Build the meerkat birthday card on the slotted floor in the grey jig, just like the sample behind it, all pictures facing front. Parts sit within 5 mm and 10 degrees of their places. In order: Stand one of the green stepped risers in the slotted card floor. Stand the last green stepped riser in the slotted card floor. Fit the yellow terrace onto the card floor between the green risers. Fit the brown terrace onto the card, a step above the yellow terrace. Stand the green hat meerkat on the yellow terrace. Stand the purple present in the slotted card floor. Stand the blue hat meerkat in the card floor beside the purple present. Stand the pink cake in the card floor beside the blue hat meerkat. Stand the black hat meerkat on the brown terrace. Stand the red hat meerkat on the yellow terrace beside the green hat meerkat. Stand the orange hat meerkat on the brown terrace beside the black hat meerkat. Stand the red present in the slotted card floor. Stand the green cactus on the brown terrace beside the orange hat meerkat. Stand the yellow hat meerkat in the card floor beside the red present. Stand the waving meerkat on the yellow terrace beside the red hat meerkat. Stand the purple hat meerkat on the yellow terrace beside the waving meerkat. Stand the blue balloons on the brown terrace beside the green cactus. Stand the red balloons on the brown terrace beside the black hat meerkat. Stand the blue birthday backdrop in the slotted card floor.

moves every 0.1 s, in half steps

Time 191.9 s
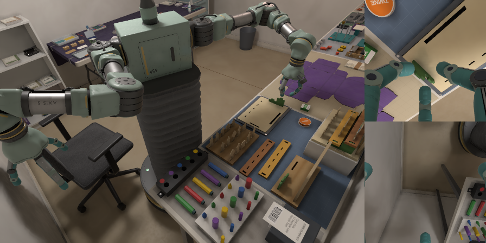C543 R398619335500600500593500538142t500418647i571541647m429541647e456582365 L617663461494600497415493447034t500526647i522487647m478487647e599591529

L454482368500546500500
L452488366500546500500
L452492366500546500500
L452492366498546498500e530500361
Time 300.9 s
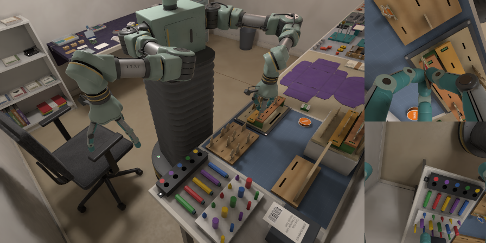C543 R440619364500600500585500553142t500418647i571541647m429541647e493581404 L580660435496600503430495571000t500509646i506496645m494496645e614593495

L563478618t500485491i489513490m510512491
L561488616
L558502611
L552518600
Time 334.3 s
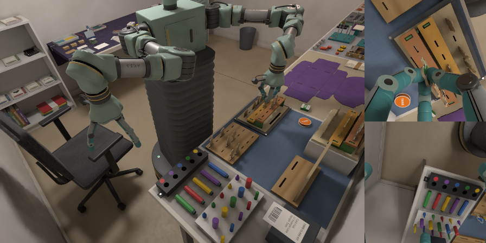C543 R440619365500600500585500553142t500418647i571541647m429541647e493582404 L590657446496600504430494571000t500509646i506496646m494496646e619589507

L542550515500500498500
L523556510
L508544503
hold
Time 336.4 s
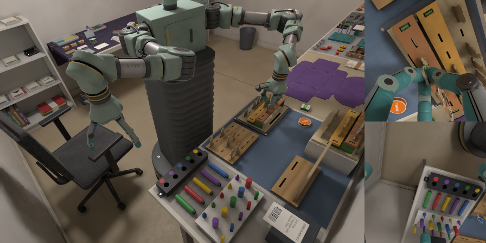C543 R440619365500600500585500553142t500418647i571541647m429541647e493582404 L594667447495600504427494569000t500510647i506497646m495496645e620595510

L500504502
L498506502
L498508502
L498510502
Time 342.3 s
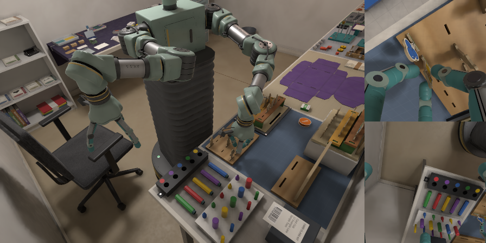C543 R440619364500600500585500553142t500418647i571541647m429541647e493581404 L548680396496600504430495571019t500518647i515491646m485491647e577606458

hold
Lt500498500i499500500m501501500
Lt500495500i496502500m504502500
Lt500495500
Lt500495500i496502500m505502500
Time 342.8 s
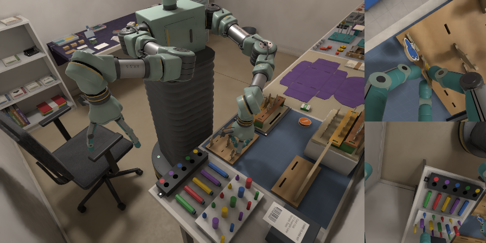C543 R440619364500600500585500553142t500418647i571541647m429541647e493581404 L548680396496600504430495571011t500513647i512493646m488493647e577606458

Lt500495500i496502500m505503500
Lt500495500i496502500
Lt500500499i496503500m501501500
L499496504t500495497i494504497m507505496
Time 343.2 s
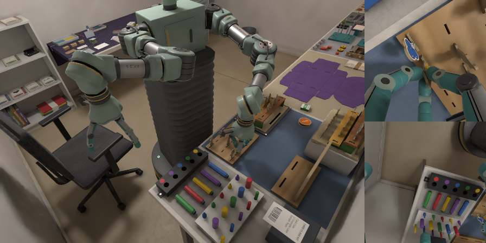C543 R440619364500600500585500553142t500418647i571541647m429541647e493581404 L548680396496600504430495571005t500511647i508494647m491494647e577606458

L499484504t500489494i489508492m514509491
L499468506t500484491i485510488m518511487
L504440511m515511488
L508420522t500484491i487510490m515511489e527456509
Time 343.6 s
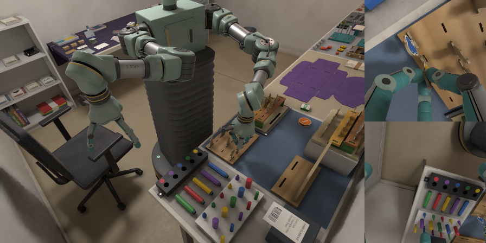C543 R440619364500600500585500553142t500418647i571541647m429541647e493581404 L548674396496600504430495571000t500509646i506495645m495495645e579603458

L519408544m514511490e549454525
L529408568t500485492e568454542
L541420594e585456561
L546434611
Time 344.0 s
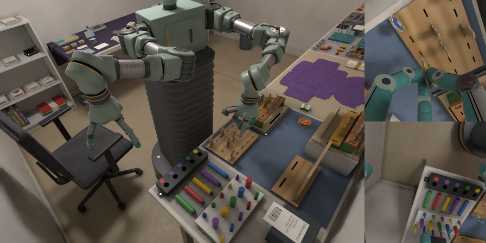C543 R440619364500600500585500553142t500418647i571541647m429541647e493581404 L553660407497600503430495571000t500509646i506495645m495495645e589595464

L552450625
L553460629m514512490
L555466631
L555470631
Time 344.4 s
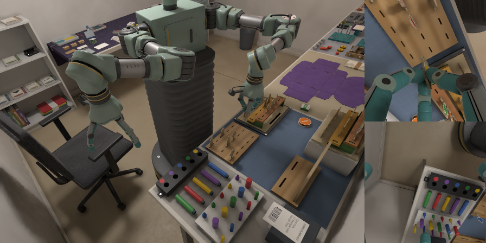C543 R440619364500600500585500553142t500418647i571541647m429541647e493581404 L562654428496600503430495571000t500509646i506495645m495496646e605590480

L555472631i488511491m513513489
L555476629
L552492625e554504613
L547510614
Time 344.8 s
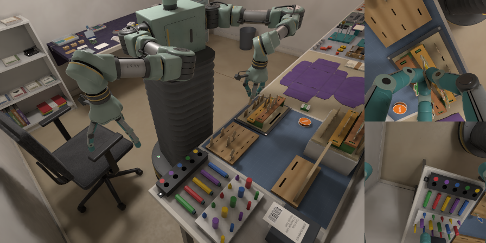C543 R440619365500600500585500553142t500418647i571541647m429541647e493581404 L571651449496600503430495571000t500509646i506496645m495496645e616588499

L540540598
L533564581
L522592559
L515610541t500484491i489512491m512514489
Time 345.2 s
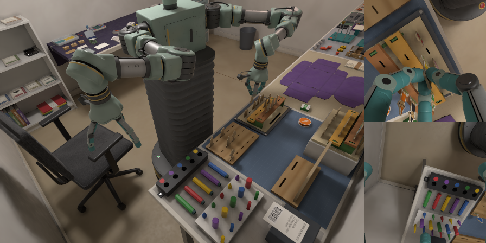C543 R440619365500600500585500553142t500418647i571541647m429541647e493582404 L577662461496600503430495571000t500509646i506496645m495496645e621594514

L508606524
L504588515
L499552506
L497524504
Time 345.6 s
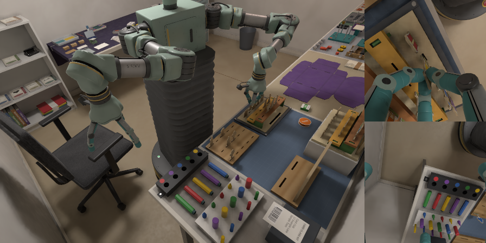C543 R440619364500600500585500553142t500418647i571541647m429541647e493582404 L578676464496600504430495571000t500509646i506496645m495496645e621602517

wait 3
Lm511514490
L498498500
L496498497
Li490512492
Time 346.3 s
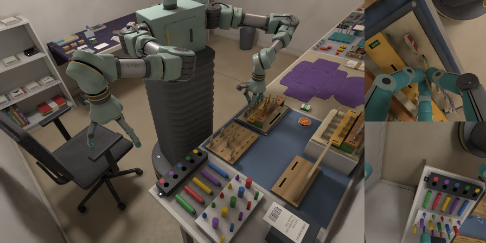C543 R440619365500600500585500553142t500418647i571541647m429541647e493582404 L578677463496600504430495571000t500509646i506496645m494496645e621603517

hold
hold
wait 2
L500502502
L500506500500500502500t500483490i491511492m510514490
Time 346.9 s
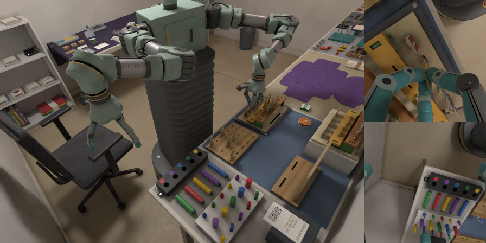C543 R440619365500600500585500553142t500418647i571541647m429541647e493582404 L578677463496600504430495571000t500509646i506496645m494496645e621603516

L500508500
L500506502
L498506502
L498508502
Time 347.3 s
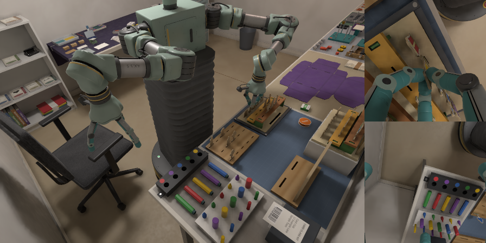C543 R440619365500600500585500553142t500418647i571541647m429541647e493582404 L578678463495600504430494571000t500509646i506496645m494496645e621604517

L498510502
L498512502m509515491
L500510502
L500508502
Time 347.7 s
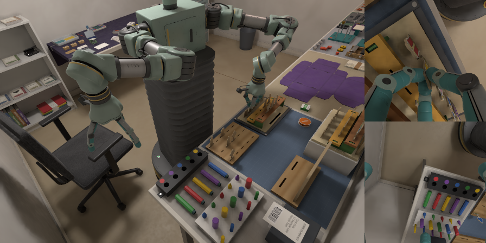C543 R440619365500600500585500553142t500418647i571541647m429541647e493582404 L578680463495600504430494571000t500509646i506496645m494496645e620605517

hold
L498500502i492512493
hold
hold
Lt500491495i496506496m505507496
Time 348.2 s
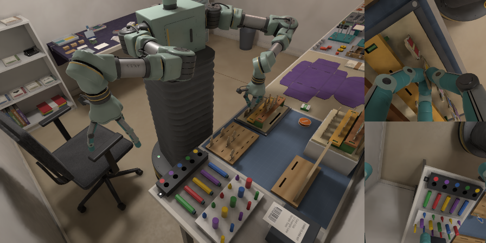C543 R440619365500600500585500553142t500418647i571541647m429541647e493582404 L578681463495600504430494571001t500510646i507496645m494496646e620605517

Lt500499500i499500500m501500500
Lt500501500i501499500m499499500
Lt500502500i502499500m497499500
Lt500503499i504499499m496499499
Lt500506499i506497500m493497500
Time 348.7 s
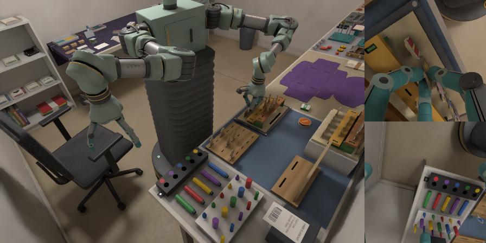C543 R440619364500600500585500553142t500418647i571541647m429541647e493582404 L578681463495600504430494571007t500513646i509494645m491495645e620605517

Li506497501m493497501
Lt500503500
hold
hold
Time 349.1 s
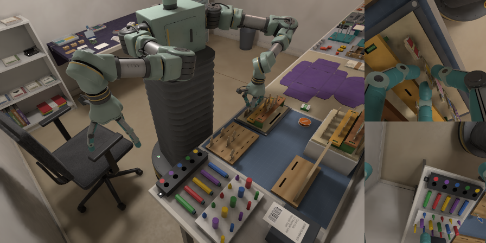C543 R440619365500600500585500553142t500418647i571541647m429541647e493582404 L578681463495600504430494571018t500518646i514492646m485492646e620605517

L500496502i501500501
hold
L500486500
L498472500
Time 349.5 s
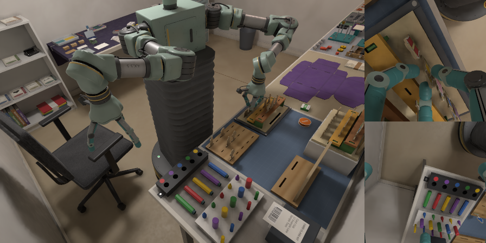C543 R440619365500600500585500553142t500418647i571541647m429541647e493582404 L578680463495600504430494571019t500518646i515491647m485492646e620605517

L498448500
L494424497
L486412489
L473412477
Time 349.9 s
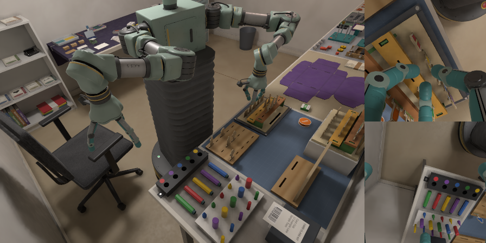C543 R440619365500600500585500553142t500418647i571541647m429541647e493582404 L577669462495600503430494571019t500518646i515491647m485492646e621599516

L452424459
L432440438
L413456418
L400474408
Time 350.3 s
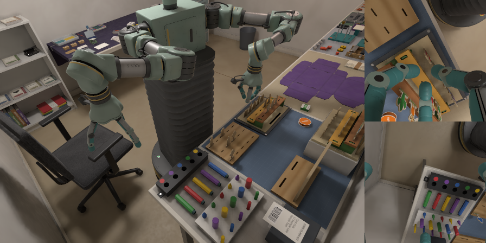C543 R440619365500600500585500553142t500418647i571541647m429541647e493582404 L566659451495600504430494571019t500518646i515491647m485492646e618594503

L395486403500500498500
L395496403e421512367
L397506405e419520381
L400520408
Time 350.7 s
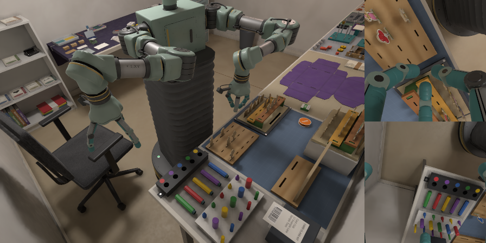C543 R440619364500600500585500553142t500418647i571541647m429541647e493582404 L549659435496600504430494571019t500518646i515491647m485492646e606595481

L411536418
L426554433
L447570454
L468582474
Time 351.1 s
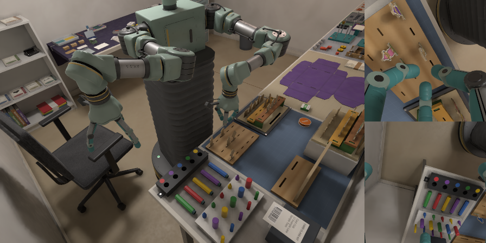C543 R440619364500600500585500553142t500418647i571541647m429541647e493582404 L537669424496600504430494571019t500518646i515491647m485492646e593601468

L484578489
L494564497
L500542502
L500522502
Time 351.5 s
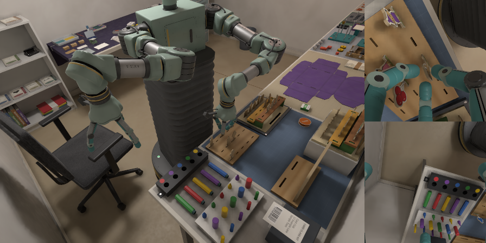C543 R440619364500600500585500553142t500418647i571541647m429541647e493582404 L536679423496600504430494571019t500518646i515491647m485492646e590608467

hold
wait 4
L501498504
hold
L501498504
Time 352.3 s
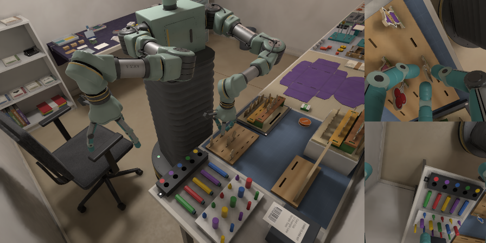C543 R440619364500600500585500553142t500418647i571541647m429541647e493582404 L536680423496600504430495571019t500518646i515491647m485492646e590609467

L501496504
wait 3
Lt500497500i496502500m503502500
Lt500496500i495503500m504502500
Lt500496500m504502500
